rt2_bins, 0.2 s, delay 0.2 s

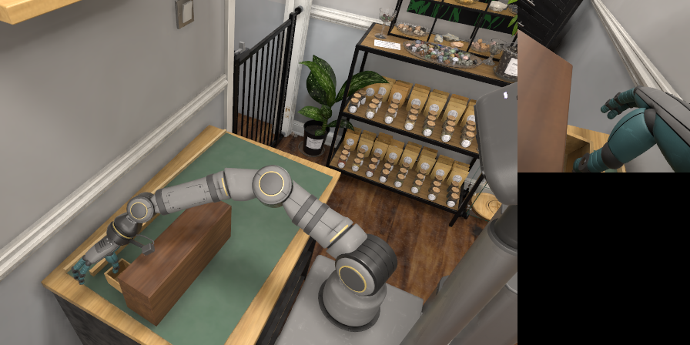R 640 224 91, 10 18 -98, 53 82 20, 68, tips 13 -1 105, 18 80 105, 4 80 105. Base. Camera 101 537 939, 29 -68 -68, -89 -44 7

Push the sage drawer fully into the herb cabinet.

0 130 128 128 128 127 129 42 128 128 128 128 128 128 128 128 128 128 128 128
